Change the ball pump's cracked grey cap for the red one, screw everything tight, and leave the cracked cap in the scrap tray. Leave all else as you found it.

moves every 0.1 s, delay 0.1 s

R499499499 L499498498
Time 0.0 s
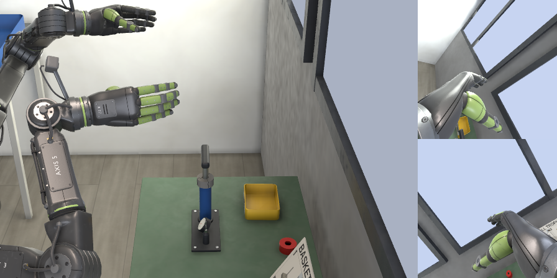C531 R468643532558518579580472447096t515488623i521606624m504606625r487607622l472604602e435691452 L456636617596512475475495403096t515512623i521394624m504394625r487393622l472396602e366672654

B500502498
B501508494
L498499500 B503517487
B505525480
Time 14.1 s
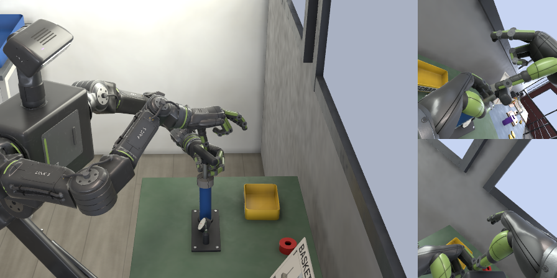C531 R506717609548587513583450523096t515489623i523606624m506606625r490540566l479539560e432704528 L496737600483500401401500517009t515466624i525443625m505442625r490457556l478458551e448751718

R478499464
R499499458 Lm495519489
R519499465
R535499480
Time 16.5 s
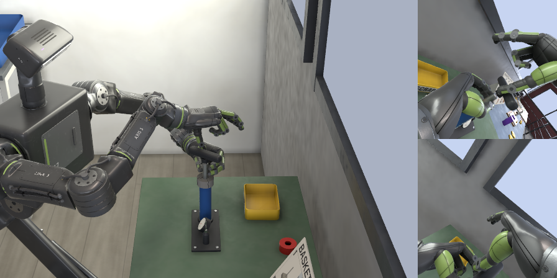C531 R504717608548586513583450523096t515488623i523606624m506606625r490540566l479539560e431704527 L496736600483500401401500517009t515466624i523442625m507442625r490457556l478458551e448752718

R486500461e480504468
R503500463e483504475
R513499473
R515498484
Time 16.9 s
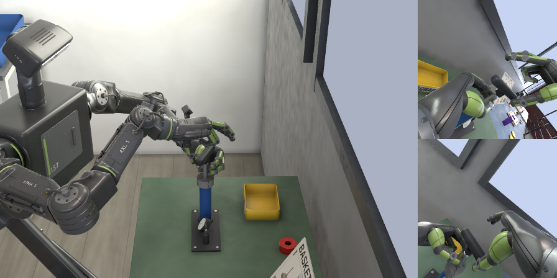C531 R500717594548586513583450523096t515488622i523606624m506606625r490540566l479539560e424706515 L496736600483500401401500517009t515466624i523442625m507442625r490457556l478458551e448751718

R510498492
R504499497
hold
Rt500500501
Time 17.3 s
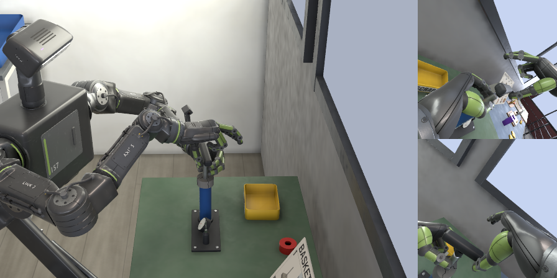C531 R504717591548587513584450523096t515488622i523606624m506606625r490540566l479539560e423706514 L496737600483500401401500517009t515466624i523442625m507442625r490457556l478458551e448751718

hold
hold
Lt506464482i498516493m498520488
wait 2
Li497515494m501518490
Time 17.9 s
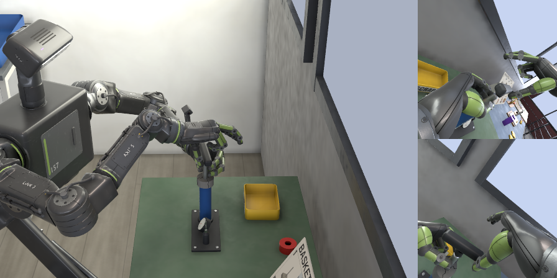C531 R504717591548587513584450523096t515488623i523606624m506606625r490540566l479539560e423706514 L496737600483500401401500517009t515466624i524442625m504442625r490457556l478458551e448751718

hold
Lt505464482m502516491
Lm504515492
hold
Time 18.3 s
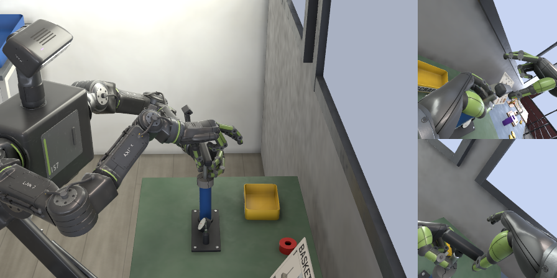C531 R504717591548587513584450523096t515488623i523606624m506606625r490540566l479539560e423706514 L496736600483500401401500517009t515466624i525442625m500442625r490457556l478458551e448751718

hold
Lt504464482m501518490
hold
Li496516493m498520489
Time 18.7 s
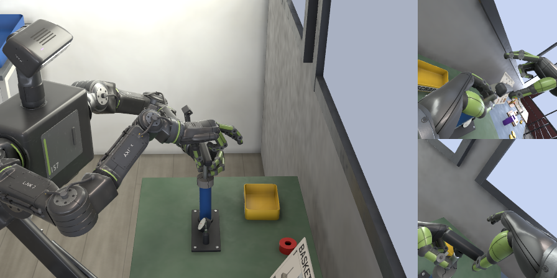C531 R504717591548587513584450523096t515488623i523606624m506606625r490540566l479539560e423706514 L496737600483500401401500517009t516466624i525442625m509442625r490457556l478458551e448751718

Lm495521487
hold
Li495515494m497520488
Lm499519489
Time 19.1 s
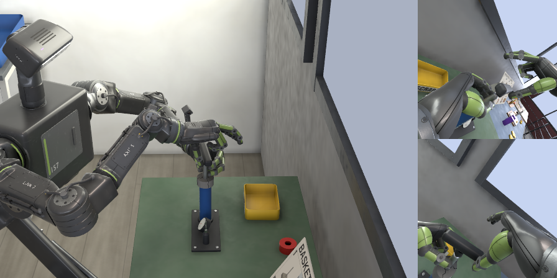C531 R504717591548587513584450523096t515488623i523606624m506606625r490540566l479539560e423706514 L496737600483500401401500517009t516466624i525442625m506442625r490457556l478458551e448751718

hold
Li497517493
hold
hold
Li495515493
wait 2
Li496517493m500519490
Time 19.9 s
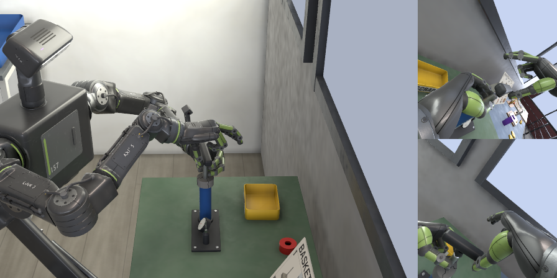C531 R504717591548587513584450523096t515488623i523606624m506606625r490540566l479539560e423706514 L496736599483500401401500517009t515466624i524442625m505442625r490457556l478458551e448751718

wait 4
R497500502499501504500t500506501i500496501m500496500
R495501504498502509500t500517501i500485501m500488500
R492503508496503515500t500516501m500488500
R489506511495503521500t500513500i501489500m500488500
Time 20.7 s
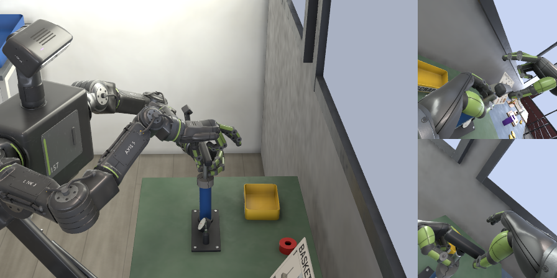C531 R503718591543590511587456522089t515495624i523598626m506601625r490540566l479539560e424704515 L496736600483500401401500517009t515466624i524442625m506442625r490457556l478458551e448751718

R487507513494504524500t500514500i501489500m500488500
R488507512495504524500t500515500i500488500m500488500
R490505509496503518500t500514500i500489500m500488500
R493502505497502511500t500510500i500488500m500488500
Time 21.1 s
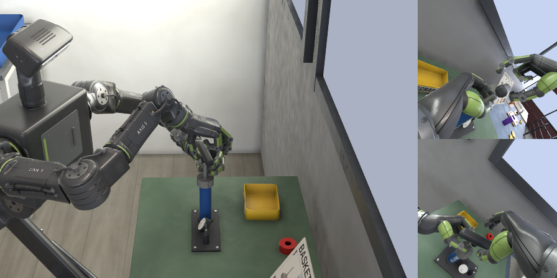C531 R498722596511599503598489519054t515515624i524582626m506585625r490540566l479539560e429696526 L496736600483500401401500517009t515466624i524442625m506442625r490457556l478458551e448751718

R496500502498501505500t500509500i500488500m500488500
Rt500508500i500487500m500488500
R499499500500500500500t500509500i500488500m500488500
Rt500508500i500494500m500489500
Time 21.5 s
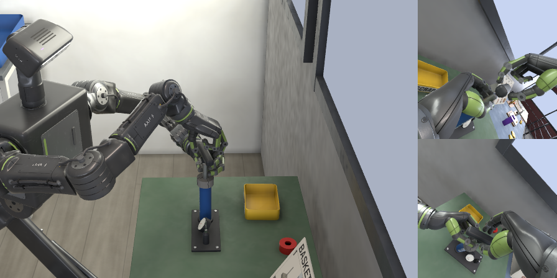C531 R496723598500600500598500517026t515527624i524567626m506569626r490540566l479539560e431694531 L496736600483500401401500517009t515466624i524442625m506442625r490457556l478458551e448751718

R499496500t500498500m500494500
R498493500t501507498i499495498m500497498r500500499l500500499
R498488500t502517494i498491497m500495496r500500497l500500497
R499485500t502524491i498489496m500493495
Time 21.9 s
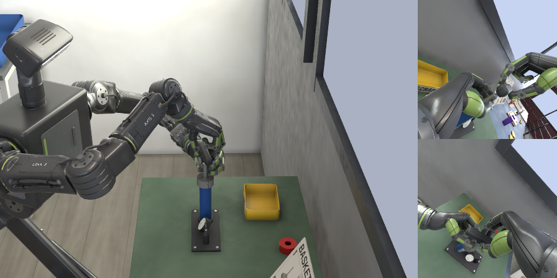C531 R496722598500600500598500517019t515527625i524561626m506562626r490540566l479539560e431694531 L496736600483500401401500517009t515466624i524442625m506442625r490457556l478458551e448751718

R499487499t502522492m499492496r500500497l501500497
R499490499i498488496m499490496r500500497
Rr500500497l501501498 Lt506465483i496518492m499519489
Rr500500497l500500498
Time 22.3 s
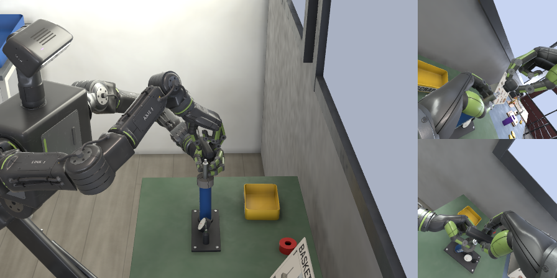C531 R496717598500600500598500517017t515530624i524561626m506563625r490540562l479539556e431691532 L496736600483500401401500517009t515466624i524442625m506442625r490457556l478458551e448751718

Lm498520488
Rr500501497l500500498
R498499498 Lt503472488i497514494m497516491
R496500491501500497500e494500488 Lt501490497i499505498m500506497
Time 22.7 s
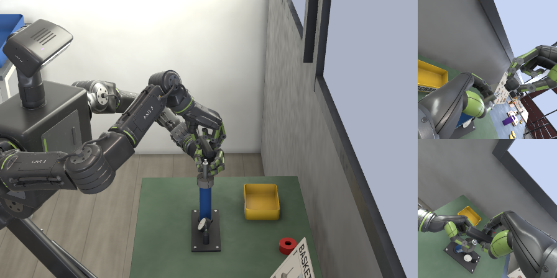C531 R496716598500600500598500517017t515530624i524561626m506563625r490540559l479540554e431691532 L496737599483500401401500517009t516466624i524442625m507442625r490457556l478458551e448751718

R494502481502499493500r500501499l500501498 Lt500501500i500499500m501499500
R491504465503498487500 L499497500503502498500t500503500i500497500m500497500
R489508454504497483500 L499497499507503496500t500504500i500495500m501495500
R488513455504497484500r499501499l500501499 L499496498510505493500t500515499i500484499m501483499r500502504l501501504
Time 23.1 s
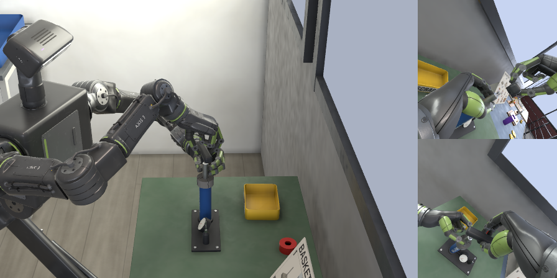C531 R494718590511599502598489519017t515530624i524561626m506563625r490541557l478541551e426694521 L496737600482502402402501518014t516469624i524440626m509440626r490457556l478458551e450749719

R489516461504498486500 L499496498513506492500t499526500i500474500m499474500r500501503l500501503
R491518467503498487500e467527466 L500495500515506491500t499521500i499478500m498478500r500502506l501502506e516455504
R492521472502498489500e469525473 L500496501515506491500m497488500r500501504l500501503e512462502
R493524475502499491500 L500496500515507490500r500500504l500500503e510472499
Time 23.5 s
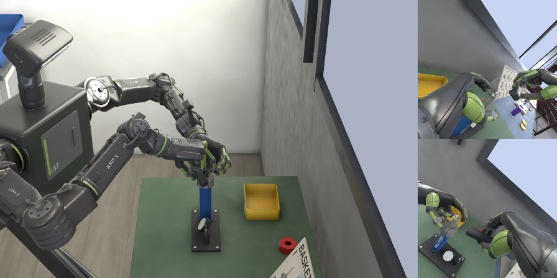C531 R491725572533594508592466521017t515530624i524561626m506563625r490542556l478542551e411707501 L496736599476522405404508526061t515492624i524416625m509415625r490458560l478460555e456732721

R494526476502499492500 L499495499515507490500r500500502l500500502
R494530472503499490500 L498495497518509488500r500500502
R492535468503498488500 L498495496523511486500r500500502l501500501
R492531471503498490500 L498496495525512484500r500500502l501500501
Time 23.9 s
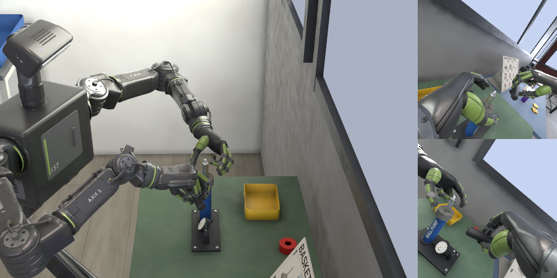C531 R489736562546588512586453521017t515530624i524561626m506563625r490542556l478542550e397720493 L496736600472547417409514539068t515495624i523412625m507412625r490459564l478461558e460723720

R494522480502499493500 L497497496525512483500r500501501
R497512490 L498498497525512483500r500501501
R498504497500500499500 L498499497525511484500
L499503497525511484500
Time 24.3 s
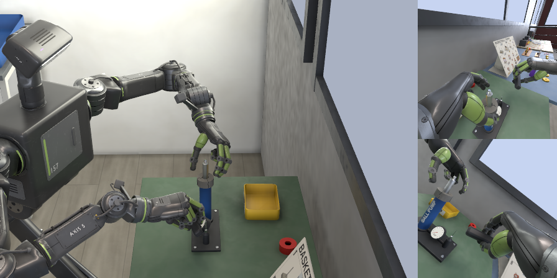C531 R487747552555582515579443522017t515530624i524561626m506563625r490542556l478542550e385729489 L496736599475580446422516560068t515495624i523412625m507412625r490460566l479461559e469720712

L498506496525511484500
L498509496523510486500e517487472
L498512496520509487500e513488476
L498511497516507490500
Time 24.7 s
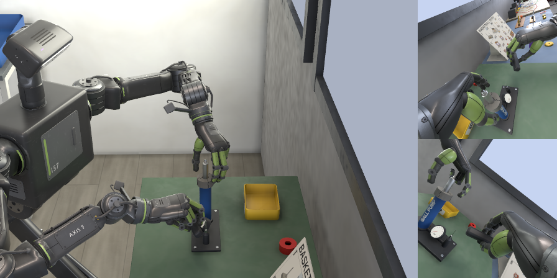C531 R487747552555582515579443522017t515530624i524561626m506563625r490542556l478542550e384730489 L496740599489598482436507576068t515495624i523412625m507412625r490460566l479461559e477715700

L498507498511505493500
L499504499506502496500
hold
hold
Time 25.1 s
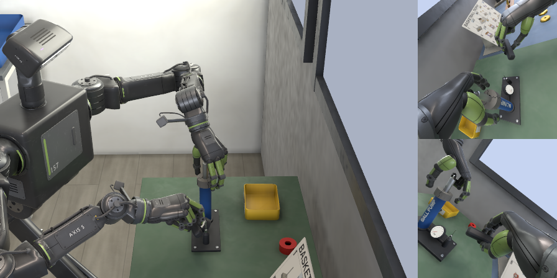C531 R487747552555582515579443522017t515530624i524561626m506563625r490542556l478542550e384729489 L496744598500600500442500582068t515495624i523412625m507412625r490460566l479461559e480712693

hold
hold
R500498501
R501498501500500499500
hold
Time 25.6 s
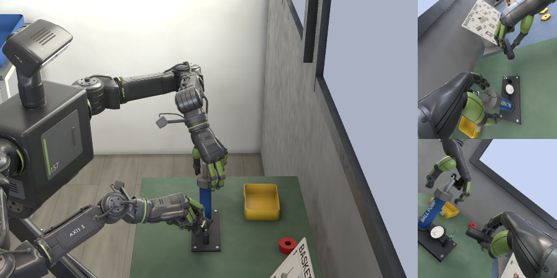C531 R487747552555582515579443522017t515530624i524561626m506563625r490542556l478542550e384729489 L496744598500600500442500581068t515495624i523412625m507412625r490460566l479461559e480712693

hold
L498498500t500497500i500503500m500502500
L498497499t500487500i500512500m500512500
Lt500487500i500512500
Lt500488500i500512500m500512500
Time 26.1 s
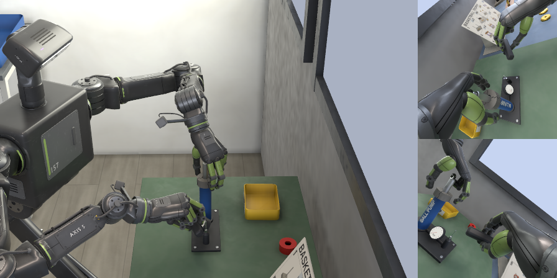C531 R487747552555582515579443522017t515530624i524561626m506563625r490542556l478542550e385730489 L496743598500600500442500581059t515491624i523417625m507416625r490460566l479461559e480712693

Lt500502500i500505500m500505500
Li500505500m500505500
Lt500495499i500503499m500503499
L499499500t501478496i499510498m499509497r500500498l500500498
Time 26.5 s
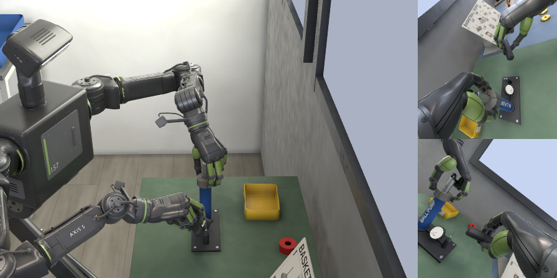C531 R487747552555582515579443522017t515530624i524561626m506563625r490542556l478542550e385730489 L496743598500600500442500581045t515486624i524427626m507427625r490460566l479461559e480712692

L499499500500496500500t503464491i498516496m499515495r500500497
L499498500499492500500t503461488i498519495m499517494r500500497l501500497
L500498500500485500500t504460487i498521494m500518493r500500497
L500498500500479500500m500519493r500500497l501499498
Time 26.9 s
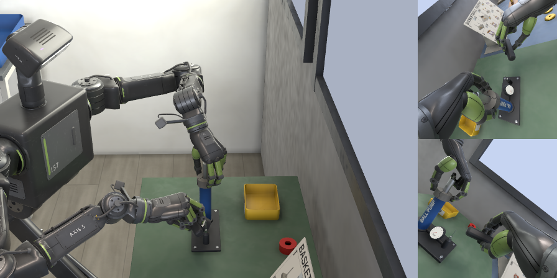C531 R487747552555582515579443522017t515530624i524561626m506563625r490542556l478542550e385730489 L496743598500600500438500578039t513483624i524429625m506429625r490460563l479461557e480712692

L501498501500473499500t508460487m499519493r500500497l500500498
L501498502500468499500t512461487i496518495r500500497l500500498
L501498502501467500500t514464489i496516495m498518493l500500498
L501498502501468500500t514468491i497515496m499516494r500499497l500499498e507492474
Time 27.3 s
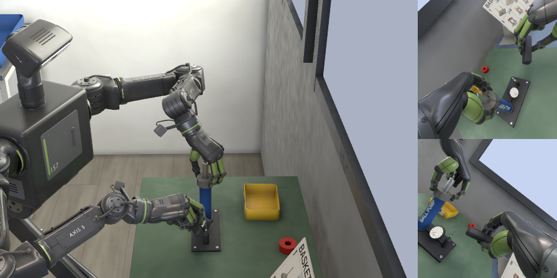C531 R487747552555582515579443522017t515530624i524561626m506563625r490542556l478542550e385730489 L496743597500600499413500550038t508482624i525430625m507429625r490460560l479460554e483711685

L500498501500472499500t510470492i498514496m499514495l500499498
L499498500500479499500t504471492m499511496e503490482
L499498499500489500500t502471493r499499499l500499499
hold
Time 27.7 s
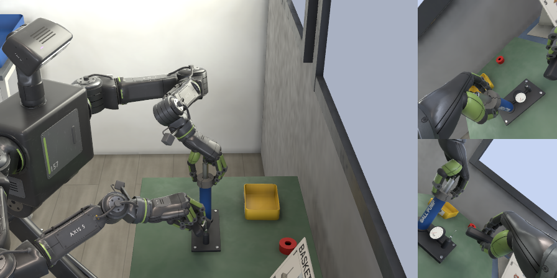C531 R487747553555582515579443522017t515530624i524561626m506563625r490542556l478542550e385730489 L496743598500600500401500511039t518484625i524429625m506431625r490459557l479459552e485707676

Lt503467491i498516496m500513496r500499499
L499499500500500500500t503466490r500498499
Lt503465490m501513495
L501498499500500499500t502474494i498513497m501510496
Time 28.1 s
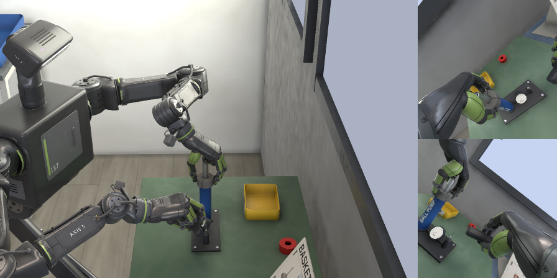C531 R487747552555582515579443522017t515530624i524561626m506563625r490542556l478542550e385730489 L496743598500600500400500508039t516484624i524429625m505431625r490458556l478458551e485707675

L507498499500501497500t501491499i499504499m500504499r500501500
L513497497500501494500t500501500i500499500m499499500
L517496491503501493500t501500499i501495500m499495500
L518498486507501494500t501497500i501492501m499492501
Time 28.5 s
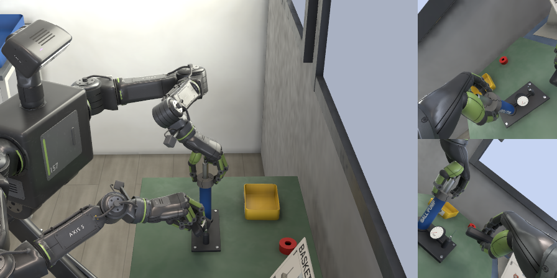C531 R487746552556582515579442522017t515530624i524561626m506563625r490542556l478542550e385730489 L498743598504600500400504508045t515493625i523432625m506433624r490458556l478458551e485707675

L522501484508501501500t501499500i500483500m500482500r500500503l500501504
L526504488508502509500t496501500i500480500m501479500r500501504l500501503e501496484
L526506500502503513500t492501500r500501507l501502505e500500499
L522505511495503513500t491500500m501493500r500501505l501501504
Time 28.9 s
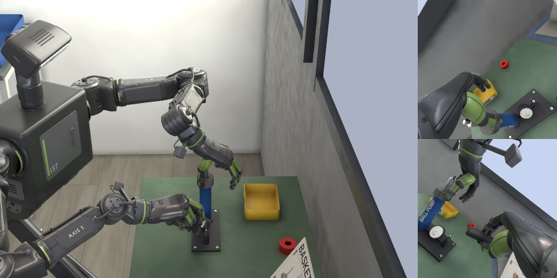C531 R487747552555582515579442521017t515530624i524561626m506563625r490542556l478542550e385730489 L506743591502599511401501510073t522502624i524413626m505414625r490459559l478459554e485705666

L514503521489503509500t489497500r500501505l500500503
L504501526486503503500t485497500r500500502l500500502
L490499526487504496500t483502499r500500502
L478497518491504490500t488508498
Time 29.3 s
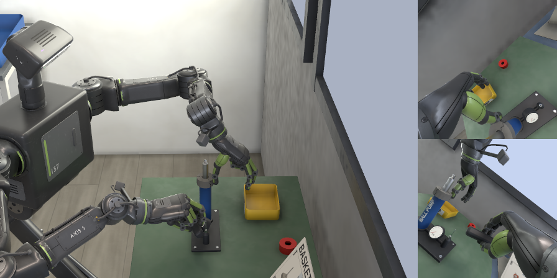C531 R488747552555582515579443522017t515530624i524561626m506563625r490542556l478542550e385730489 L513744597490599497401490512072t518493625i524407625m506407625r490460565l478460558e485708677

L473494504497504486500t494511498l500500501
L474495491504503486500t500510499
L482497480510503491500t504507500
Rt501520494i498487496m500491497r500501500 L491499474513503497500t509505501e508487459
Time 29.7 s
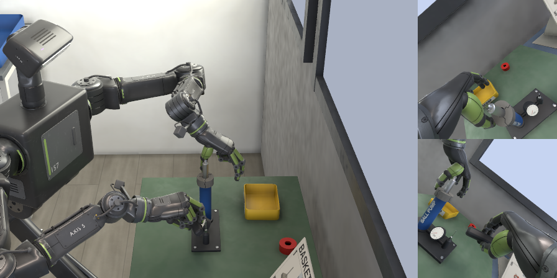C531 R487746553555582515579443522017t515530624i524561626m506563625r490542556l478542550e385730489 L505742600508599492402509517079t503501623i524407625m506407625r490460566l478461559e483709684

L504502474513502503500t513499502e506489460
L516504478511502508500t515493503e503493467
Rt503521493 L525505491505502513500t510487503
L526506505498502514500t502485502
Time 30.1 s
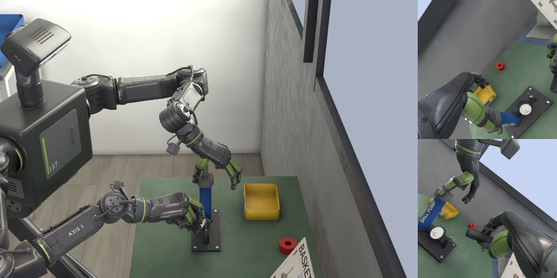C531 R487746552556582515579442522017t513530624i524560626m506563625r490543556l478542550e385730489 L504742591505599510402502521091t517513622i524407625m506407625r490460566l478461559e485705668

L519504518491502511500t497487501
L509502525487503506500t493489501
L496499526486503498500
L483497521488503491500t488503500
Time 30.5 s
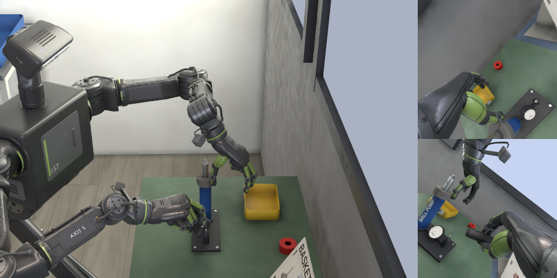C531 R488747552555582515579443522017t513530624i524560626m506563625r490543556l478542550e385730489 L513744594489599500403489523071t525493624i524407625m506407625r490460566l478461559e485708676

L474495510495504487500t489509500
L471496497501504486500t494515499
L476496483508503489500t501516499
Rt505522493 L485498474513503494500t508514499
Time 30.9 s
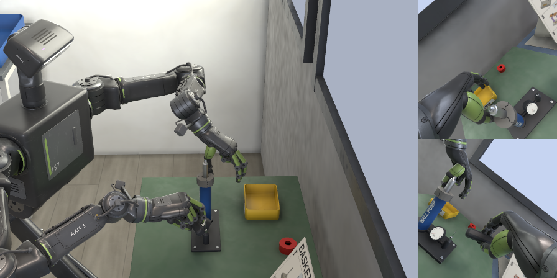C531 R487747553555582515579443522017t513530624i524560626m506563625r490543556l478542550e385730489 L506742600506599491404508527069t504491624i524407625m506407625r490460566l478461559e482710687

L498501471514503501500t514507501
L512503474512502507500t518499502e505491464
L523505484506501511500t516491503e502495479
L527507498500501514500t504487502
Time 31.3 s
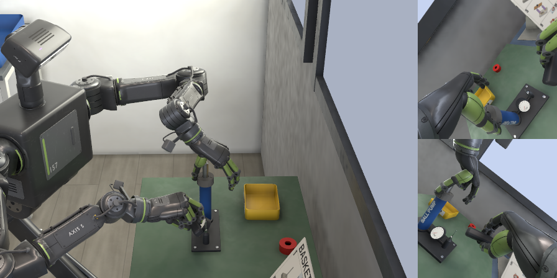C531 R487746553556582515579442522017t515530624i524560626m506562625r490543556l478542550e385730489 L503742591506599509405502532092t517514622i524407625m506407625r490460566l478461559e485706670

L521505513493502512500t498489502
L512500523488503507500t495491501
L500497527486503500500t493496501
L488496524487503494500t490503500
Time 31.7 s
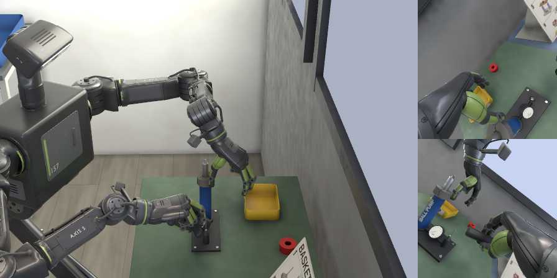C531 R488747552555582515579443521017t515530624i524560626m506562625r490543556l478542550e385730489 L512744592490599501406490534073t528495625i524407625m506407625r490460566l478461559e485709676

L476495514492504489500t487510499
L469496502498504487500t489517498
L472497488506504488500t497521498
L480498476511503491500t505516499
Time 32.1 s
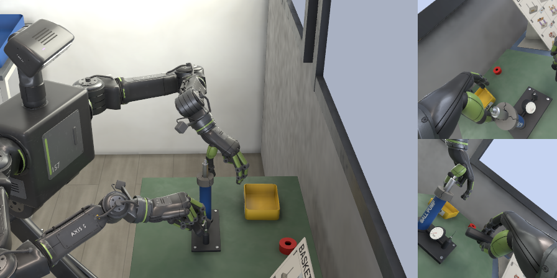C531 R488747553555582515579443522017t515530624i524560626m506562625r490543556l478542550e385730489 L507741599504599490407507537070t506491624i524407625m506407625r490460566l478461559e482711688

L495501472514502498500t509506500
L508504474514502505500t512500501
L520506483509502510500t508493502
L525507495503502514500t501490502e501501492
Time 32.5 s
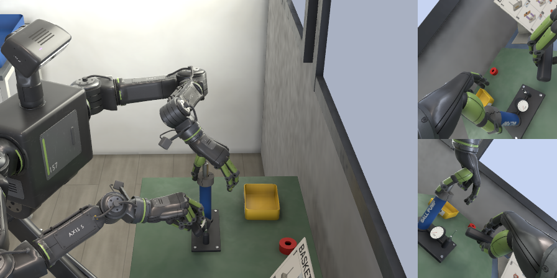C531 R487747552556582515579442522017t515530624i524560626m506562625r490543556l478542550e385730489 L503742590507599508409503541091t517513622i524407625m506407625r490460566l478461559e485708672

L522505510495503513500t496491502e499506513
L515501520489503509500t492493501e496510533
L503499526486503503500t489497500
L491497525486504497500t489503499
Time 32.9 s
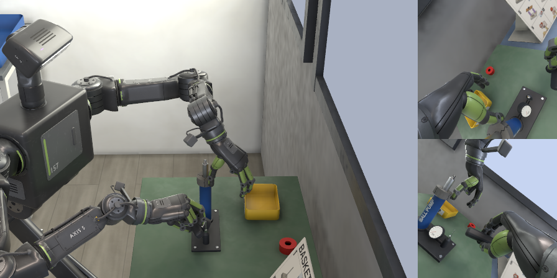C531 R487747552555582515579443521017t515530624i524560626m506562625r490543556l478542550e385730489 L512743590490599503411490543074t522495625i524407625m506407625r490460566l478461559e485709675

L479494517490504490500t493509499
L473494507496503486500t499511499
L475495495501502487500t503509499
L480497489505502492500t506505500
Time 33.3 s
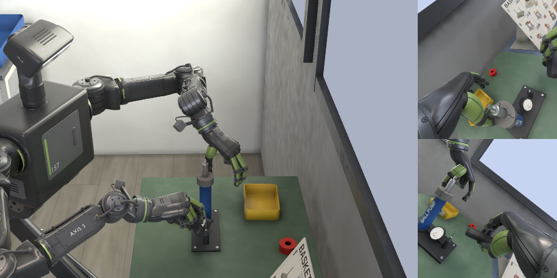C531 R487746553555582515579443522017t515530624i524560626m506562625r490543556l478542550e385730489 L506741598502599490412507547078t507500624i524407625m506407625r490460566l478461559e481712690

L480501496507502501500t508501501
L479503505508501508500t509497501
L485502507505500508500t505495501
Lt501495501
